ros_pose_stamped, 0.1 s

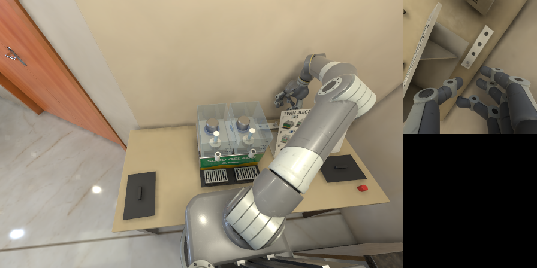R 622 -451 209, 4 3 -100, 89 44 5, 28, tips 0 -27 176, 30 31 178, 0 25 178, -30 -16 152. Base. Camera 11 146 922, 56 -8 -82, -15 -99 0
pose: {position: {x: 0.6218, y: -0.4513, z: 0.2089}, orientation: {x: 0.527, y: 0.850, z: 0.023, w: 0.012}}
gripper: {position: 0.0284}
thumb: {thumb_x: 0.0000, thumb_y: -0.0270, thumb_z: 0.1758}
index: {index_x: 0.0303, index_y: 0.0307, index_z: 0.1782}
middle: {middle_x: 0.0000, middle_y: 0.0247, middle_z: 0.1780}
ring: {ring_x: -0.0303, ring_y: -0.0163, ring_z: 0.1517}
base: {forward: 0.0000, left: 0.0000, turn_left: 0.000}

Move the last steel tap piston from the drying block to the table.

pose: {position: {x: 0.6217, y: -0.4513, z: 0.1894}, orientation: {x: 0.526, y: 0.850, z: 0.023, w: 0.012}}
gripper: {position: 0.0282}
thumb: {thumb_x: 0.0000, thumb_y: -0.0269, thumb_z: 0.1753}
index: {index_x: 0.0303, index_y: 0.0310, index_z: 0.1782}
middle: {middle_x: 0.0000, middle_y: 0.0246, middle_z: 0.1780}
ring: {ring_x: -0.0303, ring_y: -0.0160, ring_z: 0.1517}
